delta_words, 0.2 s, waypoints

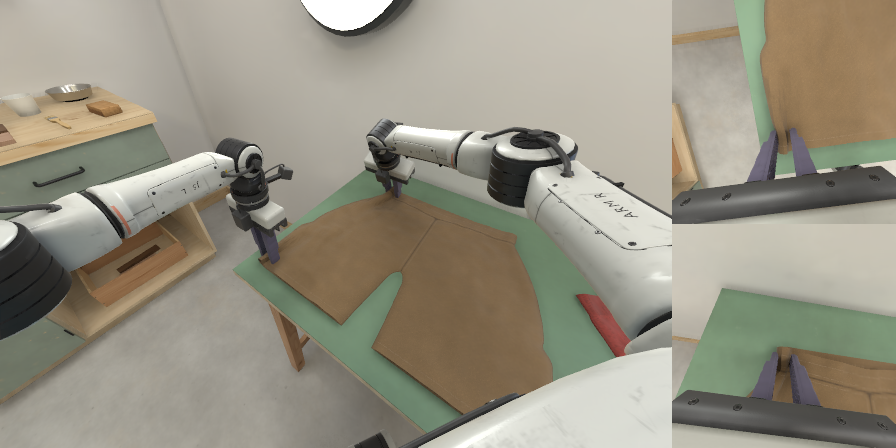R 186 456 645, 30 87 40, 80 0 -60, 22. L -163 461 385, 1 100 0, 80 -1 -60, 22. Base. Head -20 43. Camera 475, 0 68 73, 100 0 0

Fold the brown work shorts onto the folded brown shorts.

R right 4 down 4 near 1 tipaway 0 close 2 L right 3 down 4 near 3 tipaway 0 close 2 B500500500
